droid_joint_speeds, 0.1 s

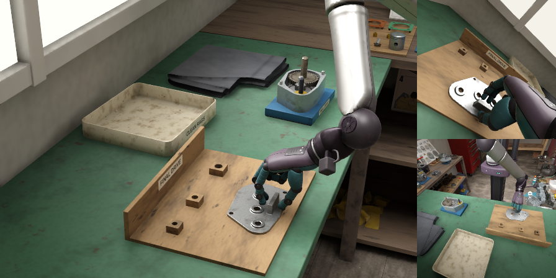R joints -14 67 52 119 51 -75 -43, 376 332 35, 17 3 -99, 97 16 17, 23, tips 15 28 124, 23 66 125, 6 66 125, -10 40 66, -22 39 59. Torso joints 689. Camera -77 1358 770, 45 -76 -47, -86 -51 1

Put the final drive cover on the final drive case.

[0.00, 0.00, 0.00, 0.00, 0.00, 0.00, 0.00, 0.89, 0.011, 0.134, -0.011, -0.020, -0.062, -0.001, -0.023, -0.065, 0.003, 0.000, 0.000, 0.000, 0.000, 0.000, 0.000, 0.000]
